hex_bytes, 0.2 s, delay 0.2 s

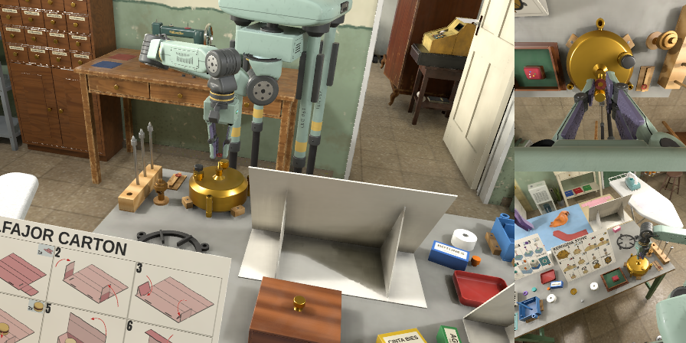R -66 528 1094, 0 100 0, -98 0 19, 18. Base. Camera 1485, 3 47 88, 100 -7 0

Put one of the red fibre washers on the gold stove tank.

8047FD875800800800EC7800800800
